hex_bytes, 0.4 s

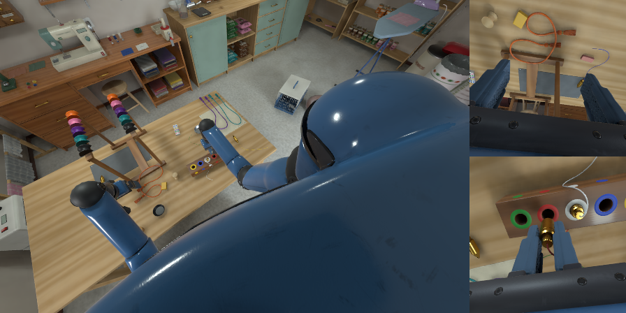R -131 808 472, 0 100 0, -85 0 -53, 19. L -459 653 178, -20 94 28, -81 0 -58, 94. Camera 937, 0 88 47, 100 0 0

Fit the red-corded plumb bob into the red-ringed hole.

80A80383E8117E9800FF87FF7FE800800800801000
